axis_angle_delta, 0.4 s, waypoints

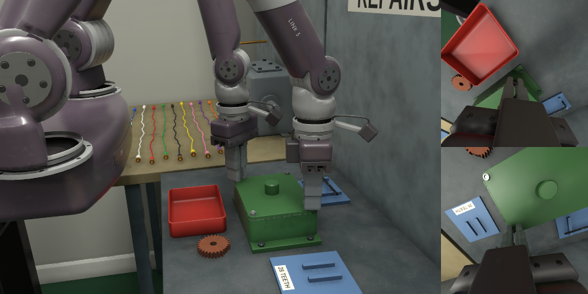R 463 -68 76, -1 -1 -100, 21 98 -1, 9. L 352 83 76, 0 0 -100, 75 66 -1, 9. Base. Camera 239 -709 428, 10 93 -34, 99 -12 -6

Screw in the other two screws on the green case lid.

right position: 0.1 0.0 -0.1; rotation: -0.01 -0.01 -1.00 49.9; gripper: 0.1
left position: 0.0 0.0 0.0; rotation: 0.00 -0.01 -1.00 49.9; gripper: 0.0
base: -0.1 0.0 0.0
